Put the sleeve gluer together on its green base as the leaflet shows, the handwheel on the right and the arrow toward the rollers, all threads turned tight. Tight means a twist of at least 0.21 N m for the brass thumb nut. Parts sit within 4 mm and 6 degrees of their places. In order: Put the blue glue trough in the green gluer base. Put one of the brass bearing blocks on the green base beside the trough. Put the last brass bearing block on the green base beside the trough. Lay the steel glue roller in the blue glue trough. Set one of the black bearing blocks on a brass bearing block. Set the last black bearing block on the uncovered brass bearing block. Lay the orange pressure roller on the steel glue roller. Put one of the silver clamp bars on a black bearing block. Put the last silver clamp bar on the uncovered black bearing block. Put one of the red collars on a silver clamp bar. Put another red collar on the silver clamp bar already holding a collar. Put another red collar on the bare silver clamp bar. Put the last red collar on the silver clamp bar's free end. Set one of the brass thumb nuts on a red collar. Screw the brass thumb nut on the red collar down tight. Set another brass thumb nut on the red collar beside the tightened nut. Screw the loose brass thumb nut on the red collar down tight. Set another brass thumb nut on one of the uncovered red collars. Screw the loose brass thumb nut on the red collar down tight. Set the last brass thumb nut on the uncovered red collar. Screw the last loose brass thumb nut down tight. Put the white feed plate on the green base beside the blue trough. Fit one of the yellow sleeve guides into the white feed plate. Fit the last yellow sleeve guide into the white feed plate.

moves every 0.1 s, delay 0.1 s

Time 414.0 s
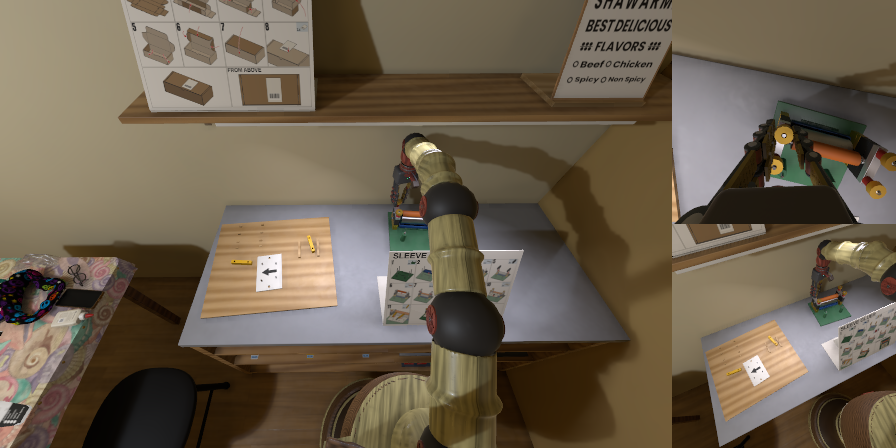C553 R570700436500600500599500514027e561597334

R500498495500556501500
R500498495500555501500
R499498496500555501500
R499498496500556502500
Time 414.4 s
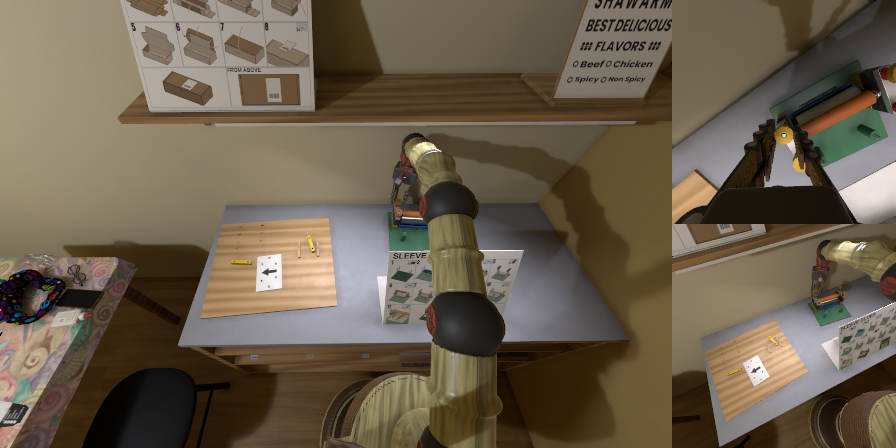C553 R571700435501600500580500440027e560597334

R499498496500556502500
R499498496500556501500
R499498496500556501500
R499498497500556501500
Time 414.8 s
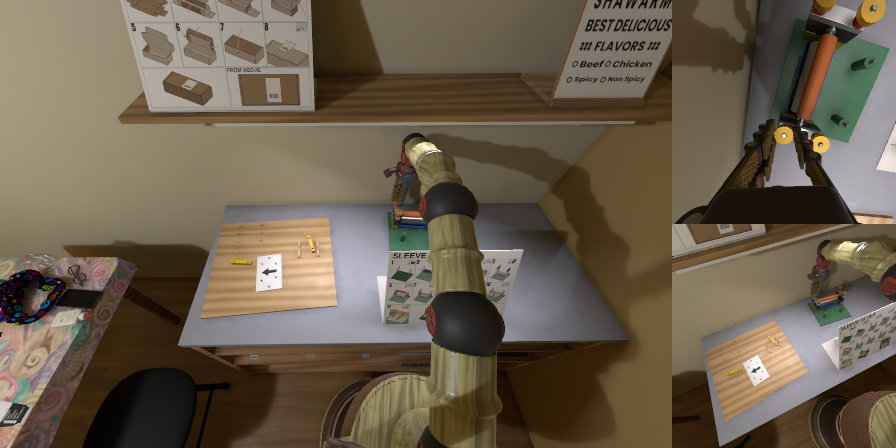C553 R570700435500600499514499401027e560598334

R499498497500556501500
R499498497500556501500
R499498497500552501500
R499498498500534501500
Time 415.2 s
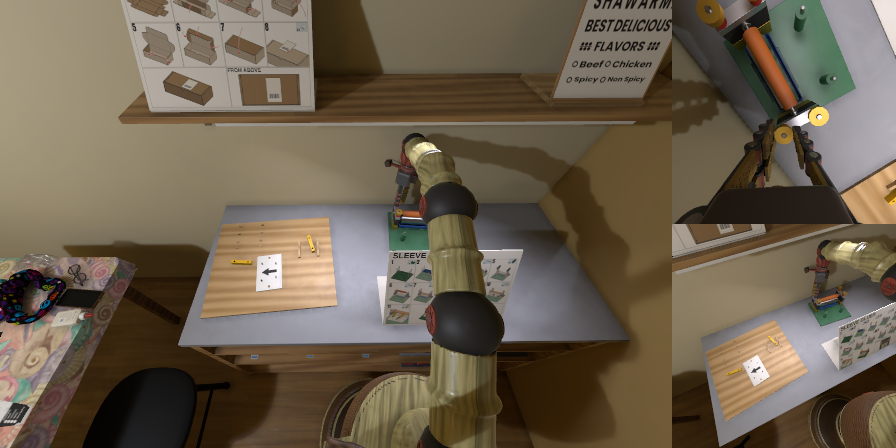C553 R571700435500600499440500420027e560598334

R499498498
hold
hold
R499498498500500501510
R499498498501500501509
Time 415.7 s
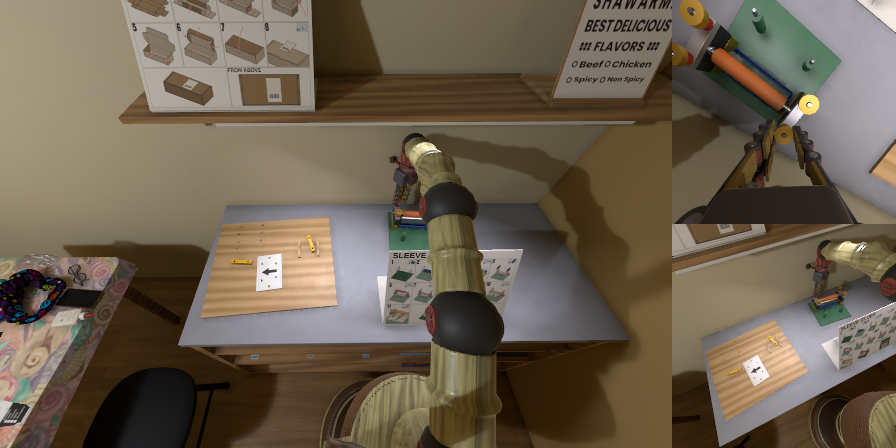C553 R571700436500600499419500442027e560598335

hold
R499498498500499501500
hold
hold
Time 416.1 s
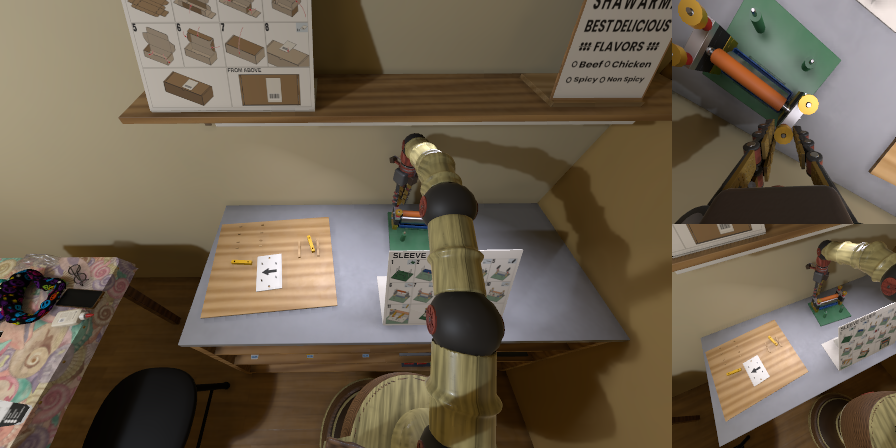C553 R570700436500600499419499442031e560598335

hold
hold
R501498498500488500500
R501498498501467500500
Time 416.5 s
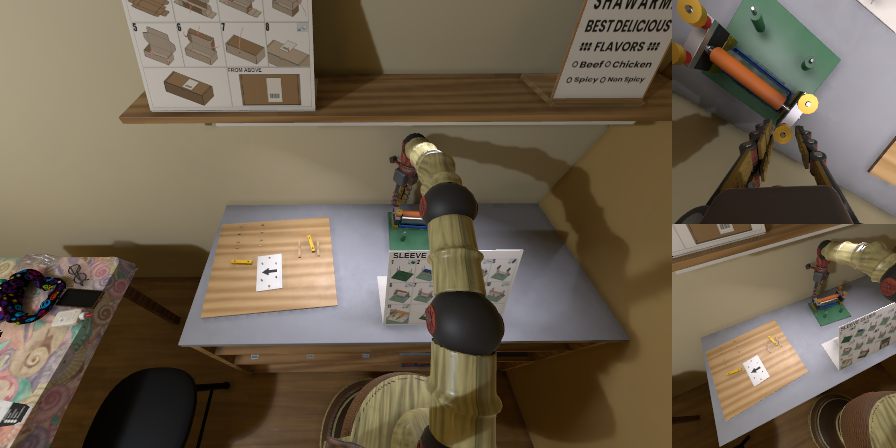C553 R570700436499600499419499441036e561598335

R500498498501451500500
R500498498500445500500
R501498498500445500500
R501498498500445500500
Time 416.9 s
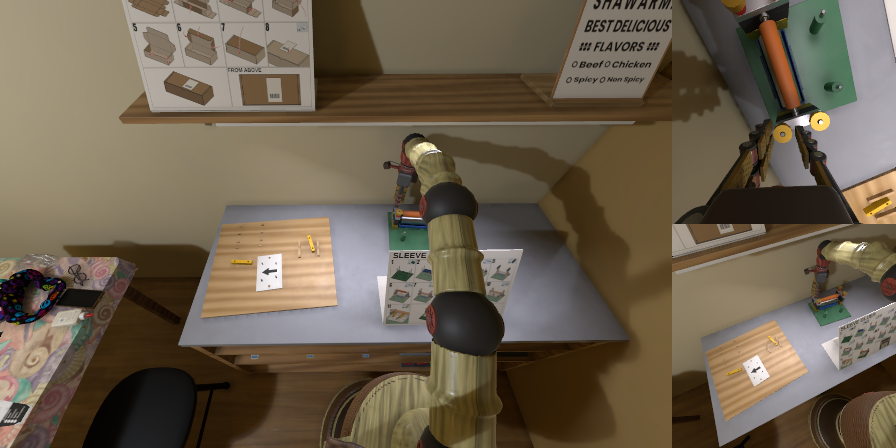C553 R570700436499600499474499404036e561598335

R501498498501444500500
R500498498501444500500
R501498498501444500500
R501498498500444499500
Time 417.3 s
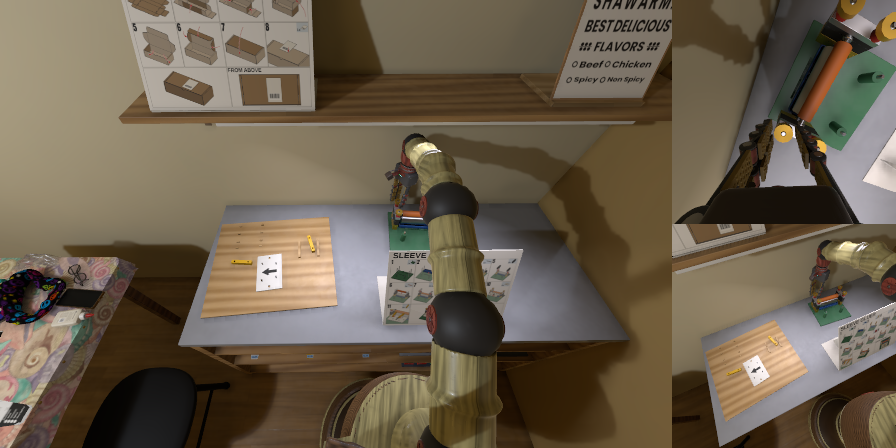C553 R570700436499600500549500413036e561598335

R501498498500444499500
R500498498500445500500
R501498498500445500500
R501498498500444500500
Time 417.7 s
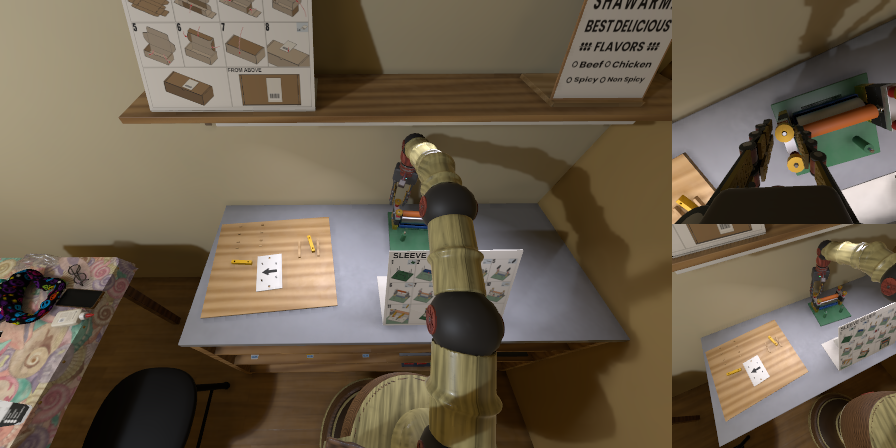C553 R570700436499600499596500473036e561598335

R501498498501444500500
R500498498501444500500
R501498498501444500500
R500498498500444499500
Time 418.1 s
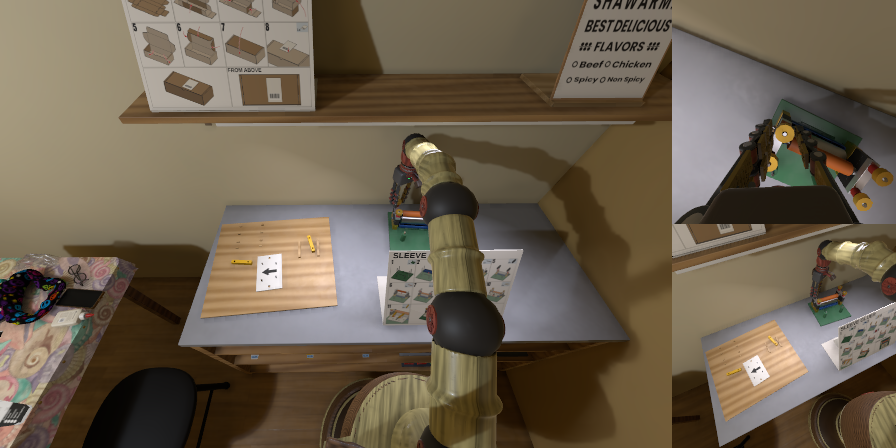C553 R570700436499600500587501550036e561598335

R501498498500445499500
R500498499500445500500
R501498498500444500500
R501498498501444500500
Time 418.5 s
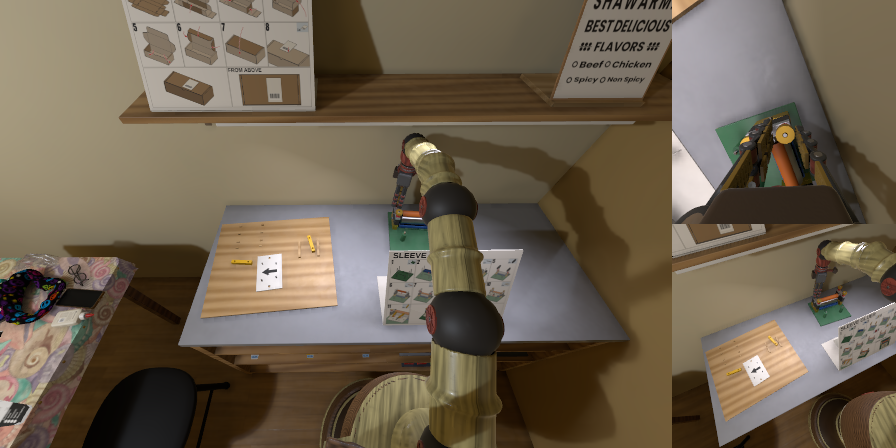C553 R570700436499600499527501596036e561598335

R501498498501444500500
R500498498500445500500
R500498498500456500500
R500498499500477500500
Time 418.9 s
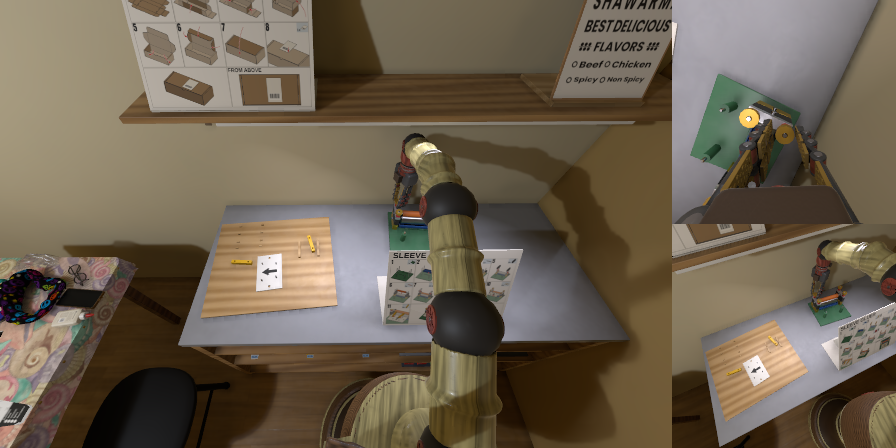C553 R570700436500600499452501588036e561598335

R501498498
hold
R501498498501500500464
hold
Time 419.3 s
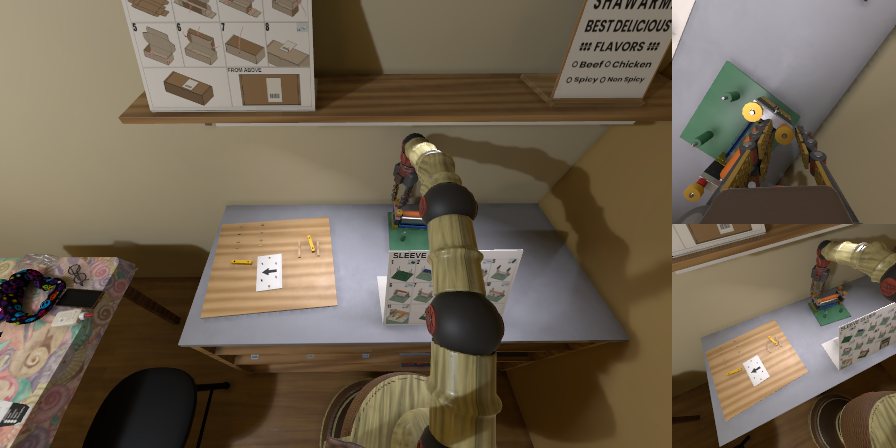C553 R570700436500600499442500581036e560598335

hold
hold
hold
hold
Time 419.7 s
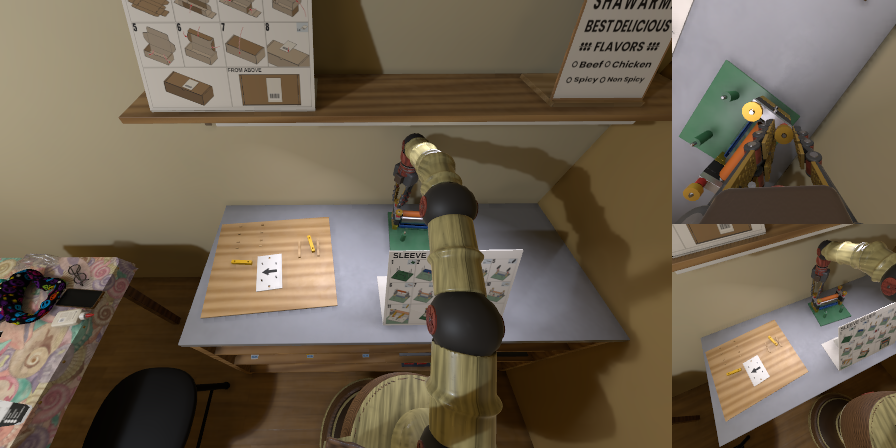C553 R570700436500600500442500581027e561598335

hold
hold
R501498498500512500500
R501498498500533500500
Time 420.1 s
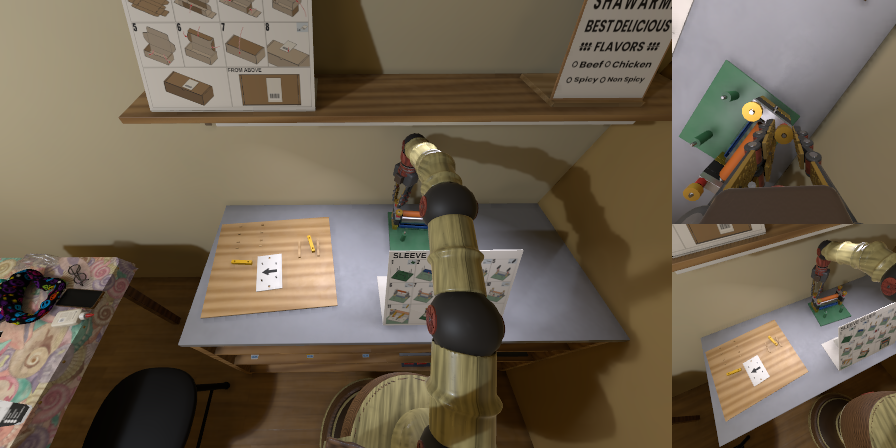C553 R570700436500600500442500582027e561598335

R501498498500549501500
R501498497500555501500
R501498497500556501500
R501498497499556501500
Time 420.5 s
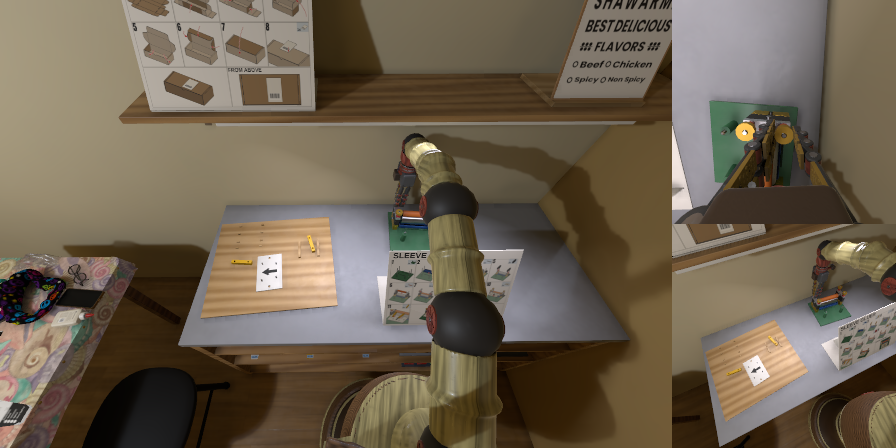C553 R570700436500600500506500600027e561598334

R501498497499555501500
R501498496500555501500
R501498496500556501500
R501498496499556501500
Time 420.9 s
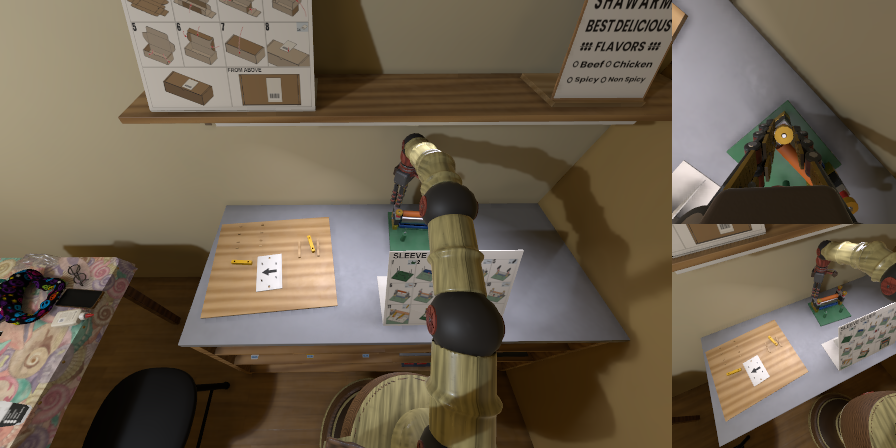C553 R570700436500600500574500567027e560597334

R501498496499556501500
R500498496499556501500
R500498496499556501500
R500498495500556501500
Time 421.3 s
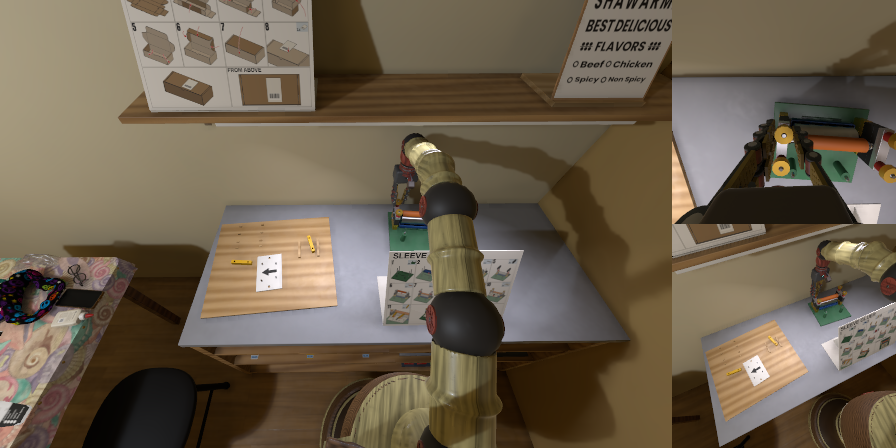C553 R570700436501600500600499494027e560598334

R500498495500556502500
R500498496500556502500
R499498496500556502500
R499498496500556501500
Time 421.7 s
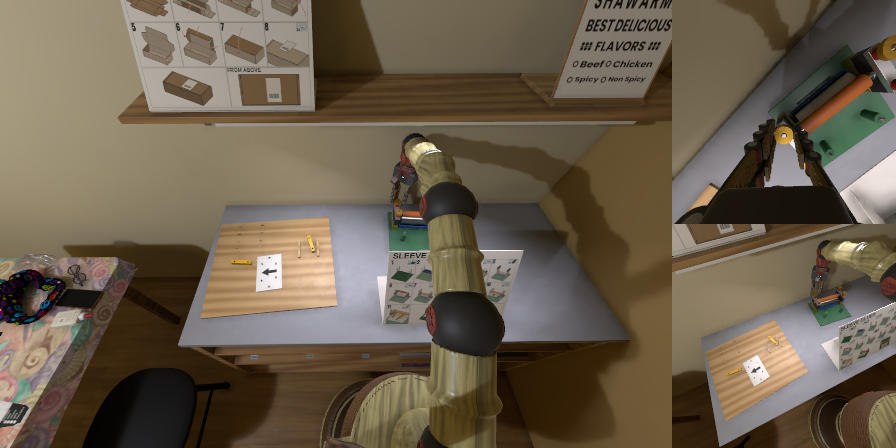C553 R571700436500600500567499425027e560598334

R499498496500556501500
R499498496500555501500
R499498496500555501500
R499498497500556501500
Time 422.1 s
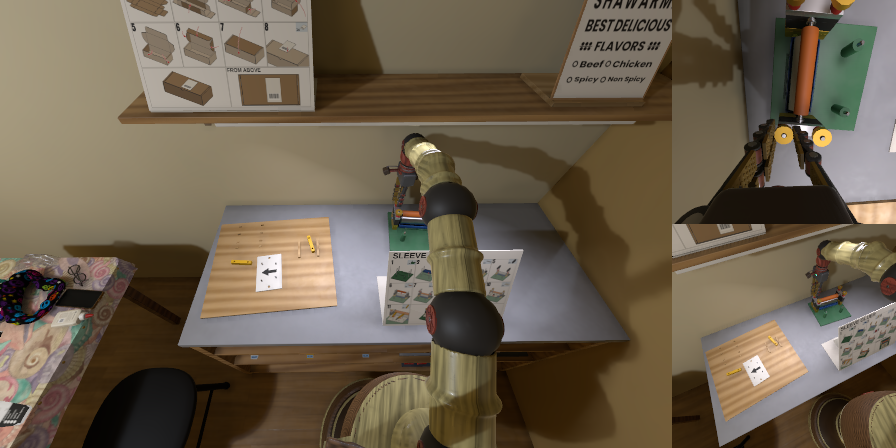C553 R570700435501600499495499400027e560598334

R499498497500556501500
R499498497501556501500
R499498497501544501500
R499498498500523501500
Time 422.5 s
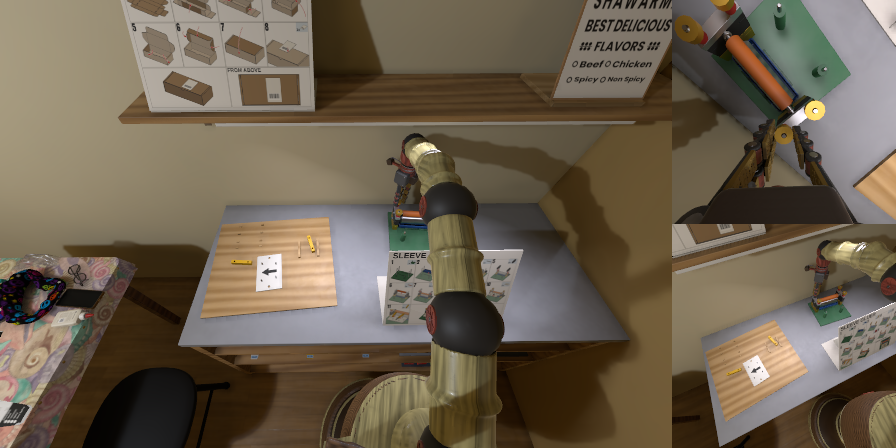C553 R570700435500600499426500433027e560598334

hold
R499498498
hold
R499498498500500501510
R499498498500500501509
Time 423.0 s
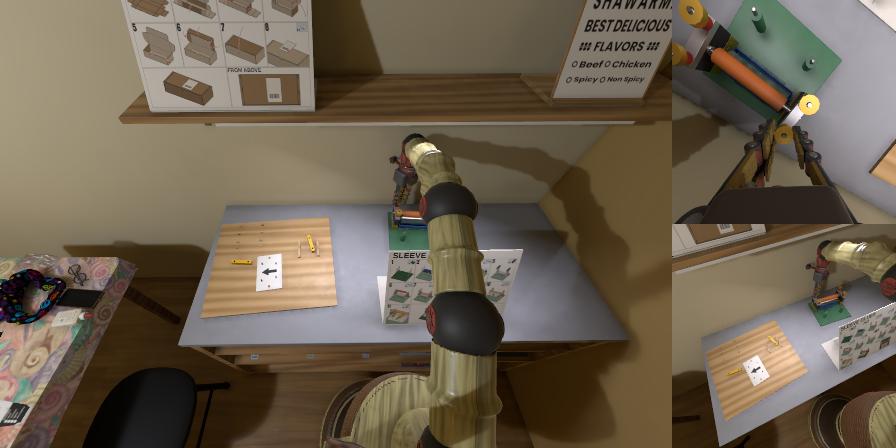C553 R570700436500600499419500442027e560598335

hold
hold
hold
hold
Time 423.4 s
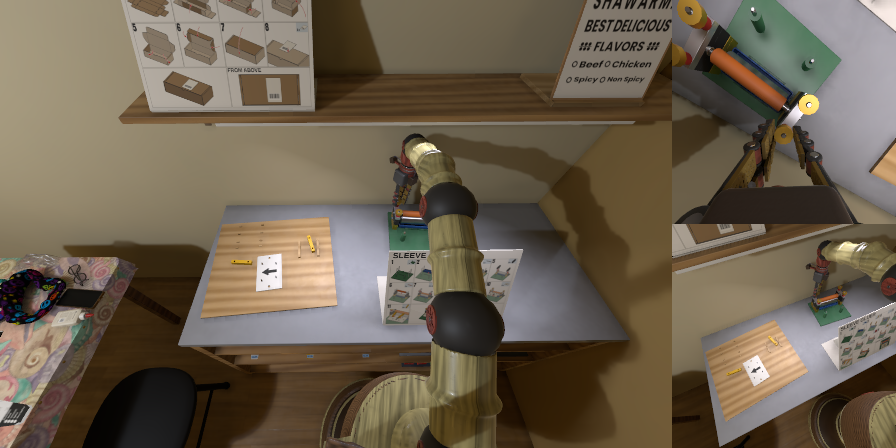C553 R570700436500600499418499442031e560598335

hold
hold
R501498498500488500500
R501498498500467500500
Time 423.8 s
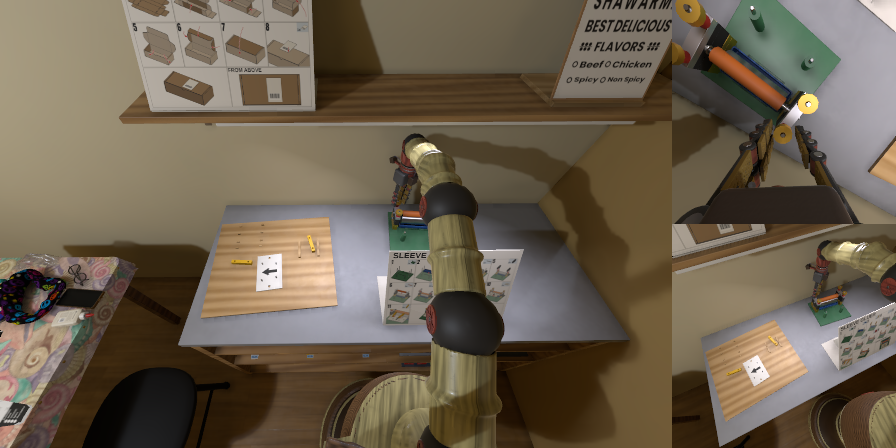C553 R570700436499600499419499441036e561598335

R500498498501451500500
R500498498501445500500
R501498498501444500500
R501498498500444499500
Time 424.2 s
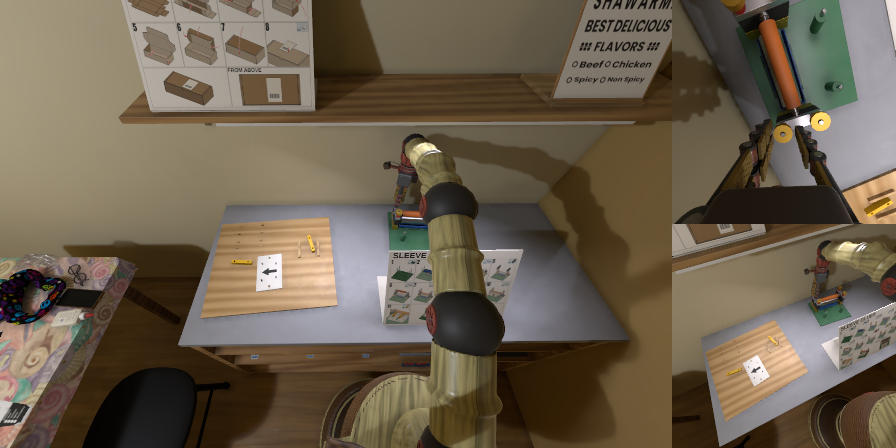C553 R570700436499600500473499404036e561598335

R501498498500444499500
R500498498500445500500
R501498498500445500500
R501498498500444500500
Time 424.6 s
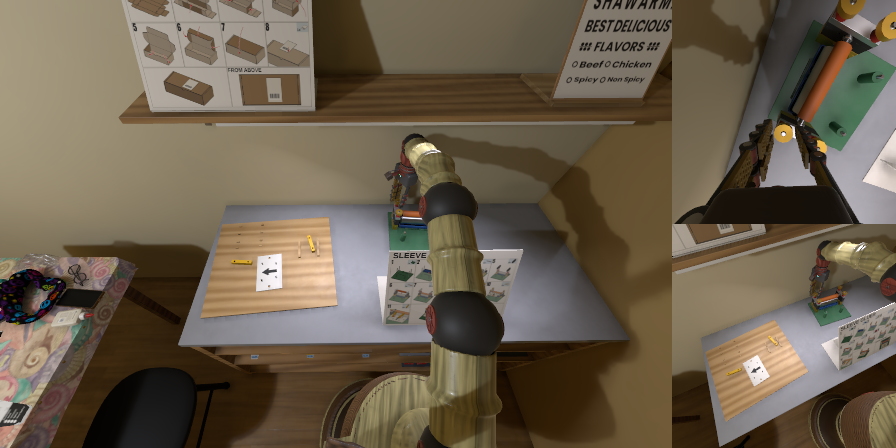C553 R570700436500600499549500413036e561598335

R501498498501444500500
R500498498501444500500
R501498498500444500500
R500498498500444500500
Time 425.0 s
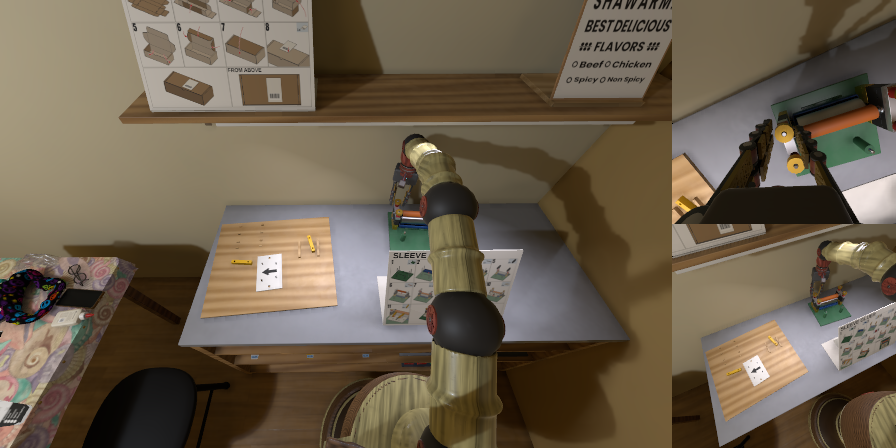C553 R570700436499600500596501474036e561598335

R501499498500445500500
R501498498501445499500
R501498498501444499500
R500497498500444500500
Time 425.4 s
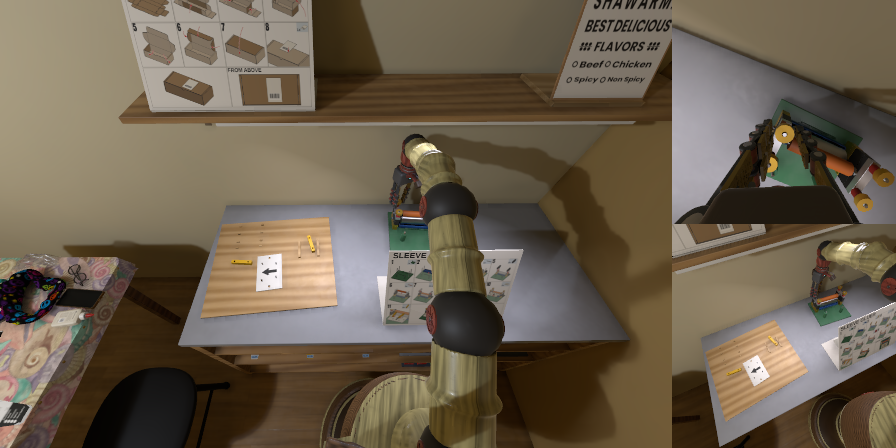C553 R570701436500600500587500549036e561598335

R500498498500444500500
R501498499500445500500
R501498498501445500500
R501498498501444500500
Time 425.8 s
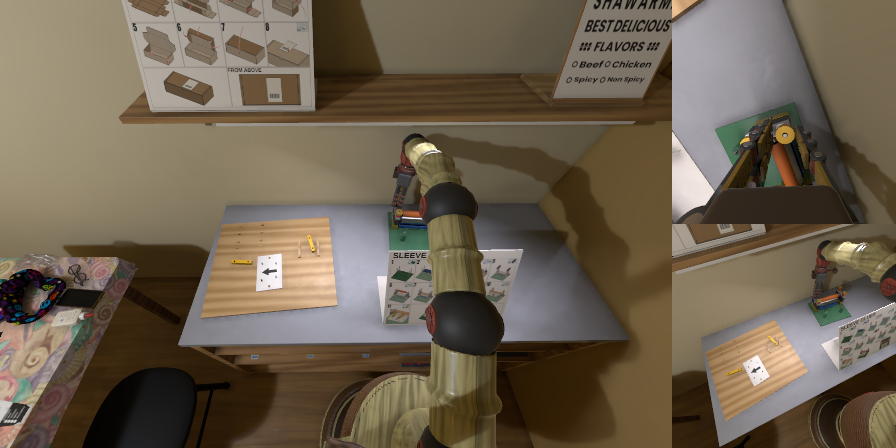C553 R570700436499600499527501596036e561598335

R501498498501444500500
R501498498500444499500
R500498498500456499500
R500498498500477500500
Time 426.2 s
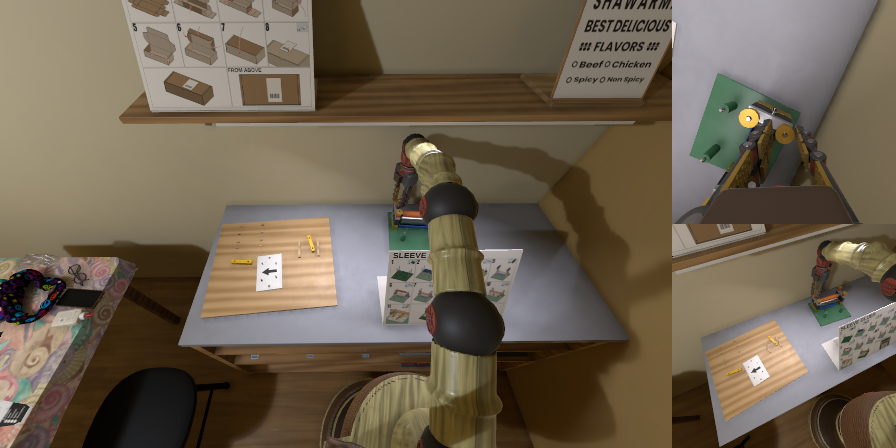C553 R570700436500600499451501587036e561598335

hold
hold
R501498498500500500464
hold
hold
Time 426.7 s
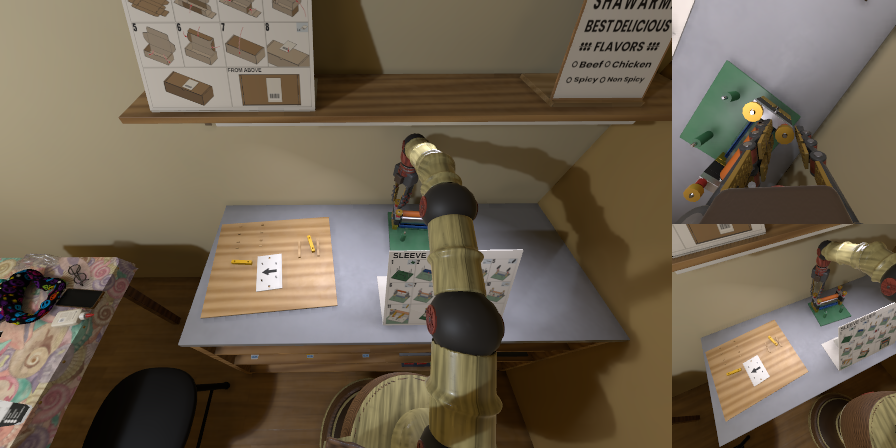C553 R570700436500600499442500581036e561598335

hold
hold
hold
hold
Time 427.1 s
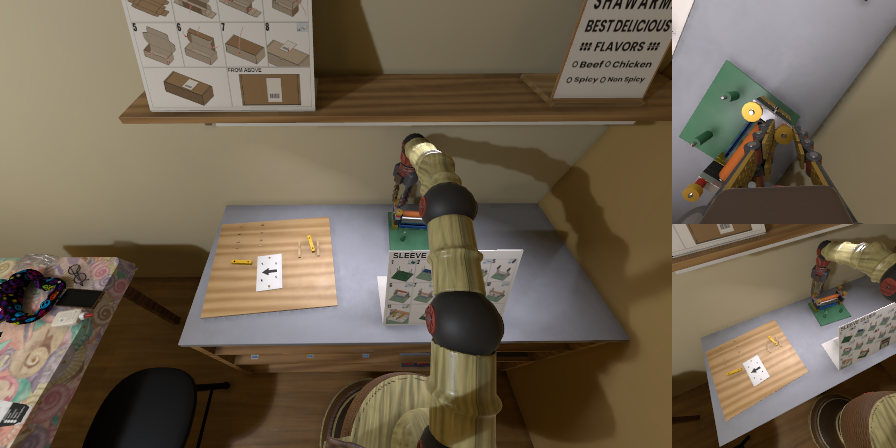C553 R570700436500600499441500581027e561598335

hold
R501498498500512500500
R501498498500533500500
R501498498500549500500
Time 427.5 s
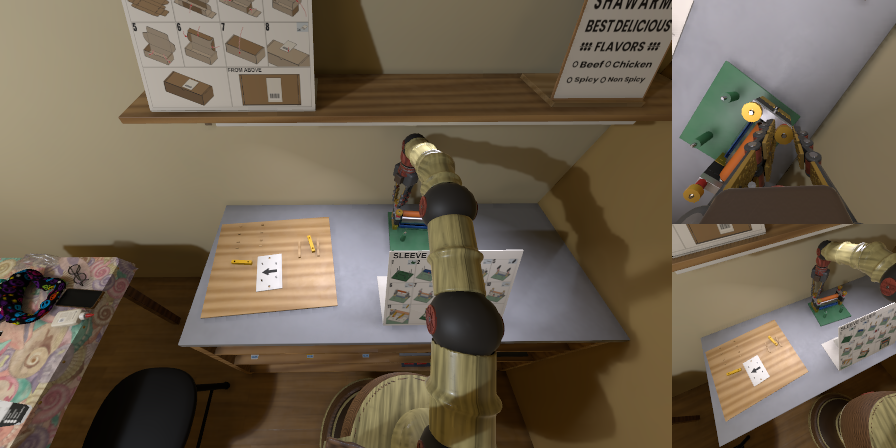C553 R570700436500600499446500584027e561598335

R501498497500555500500
R501498497500556500500
R501498497500556500500
R501498497500556501500
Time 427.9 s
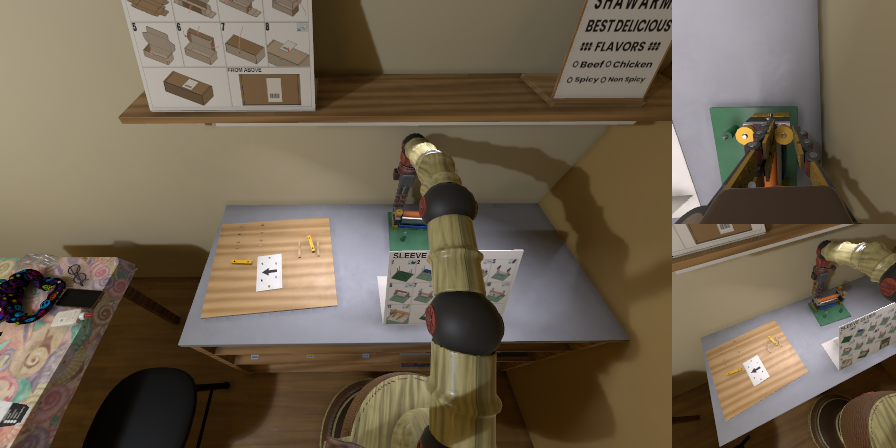C553 R570700436500600499515501599027e561598334

R501498496500557501500
R501498496500557500500
R501498496499556500500
R501498496499556501500
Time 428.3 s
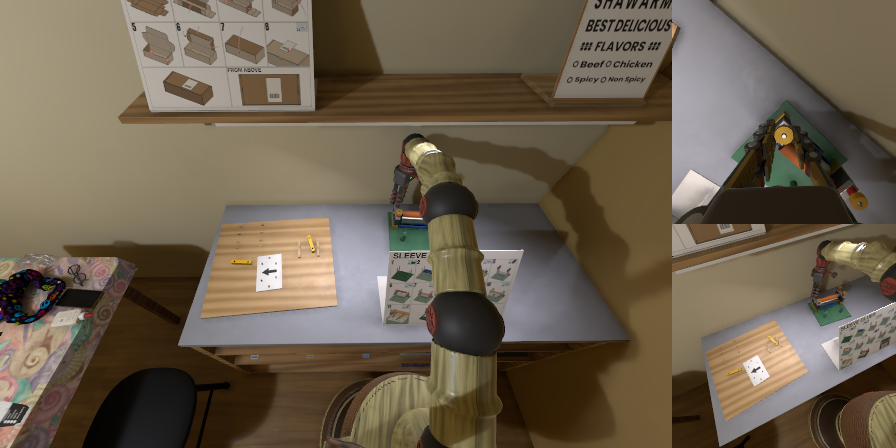C553 R570700436500600500581500559027e560598334

R500498495499556501500
R500498495499556501500
R500498495499556501500
R500498495500557501500
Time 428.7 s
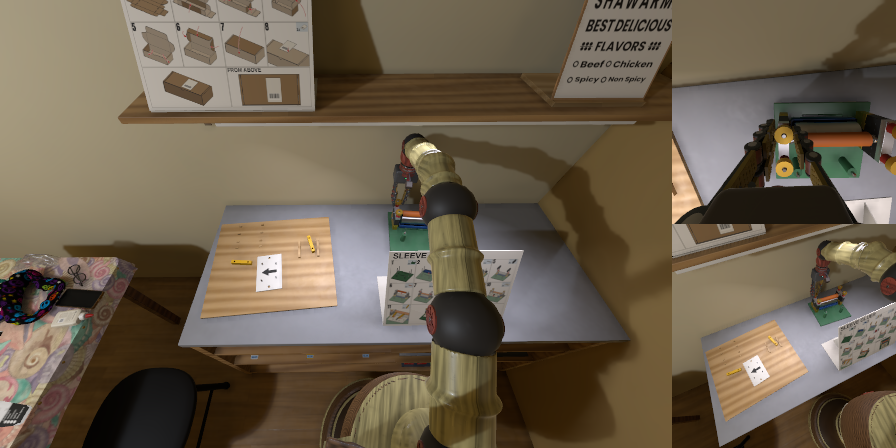C553 R570701436500600500599500485027e560598334

R499498495500557501500
R499498496500556501500
R499498496500556502500
R499498496500556502500
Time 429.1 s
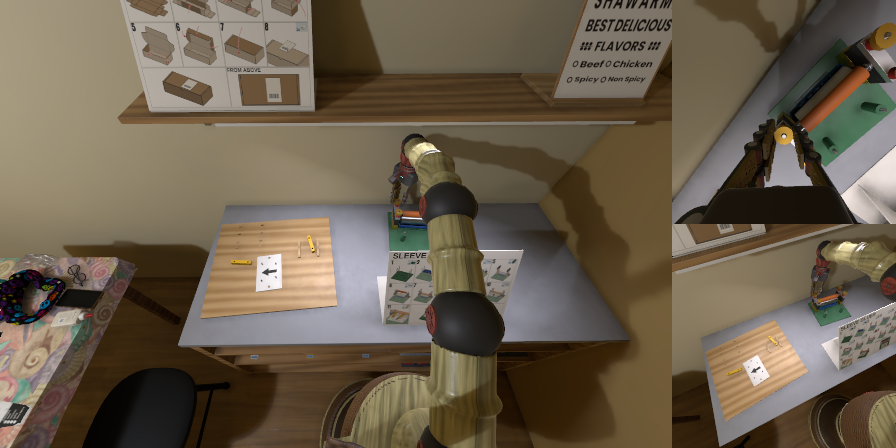C553 R570701436501600500559499419027e560598334

R499498496500556502500
R499498496500556501500
R498498497500556501500
R498498497500556501500
